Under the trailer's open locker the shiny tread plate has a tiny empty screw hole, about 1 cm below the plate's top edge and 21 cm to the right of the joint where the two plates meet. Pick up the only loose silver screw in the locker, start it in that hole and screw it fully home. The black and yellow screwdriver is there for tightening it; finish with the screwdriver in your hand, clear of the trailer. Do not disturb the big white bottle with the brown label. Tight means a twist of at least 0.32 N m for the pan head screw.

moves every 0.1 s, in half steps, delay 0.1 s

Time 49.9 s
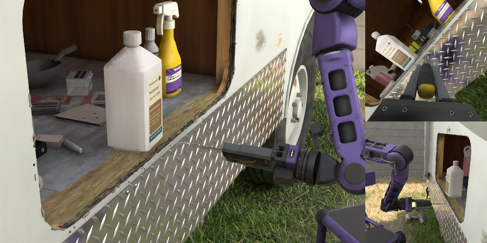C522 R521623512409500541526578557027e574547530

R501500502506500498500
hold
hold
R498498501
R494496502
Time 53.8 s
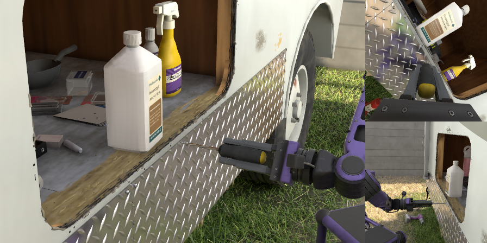C522 R520623512409500542528425560027e617571545

R491502502404498542500e496496501
R491500502406498541500e501498502
R491500502406498541500e498498501
R490500500404498542500e517508500
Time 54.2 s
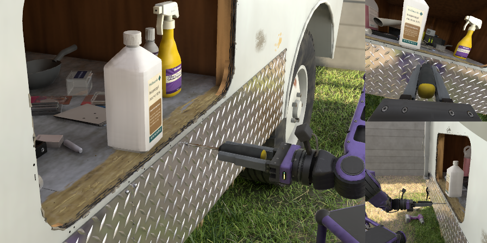C522 R520623512409499542542493590027e617572545

R490500500406498541500e541528494
R491498502424496535500e544528495
R491498502442496526500
R491498502460498517500
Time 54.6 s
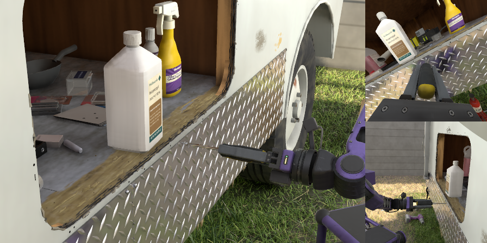C522 R520623512409500542534560572027e624577544

R491498502477498513500
R491498502489498506500
hold
hold
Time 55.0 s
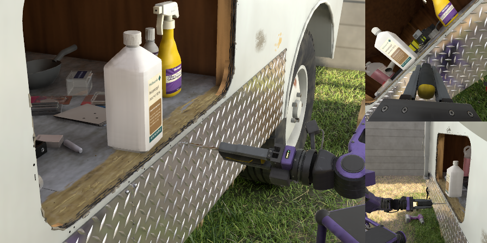C522 R520623512409500542527576559027e628579543

hold
R500498497514498495500
R508498494533498487500
R508498494559498475500
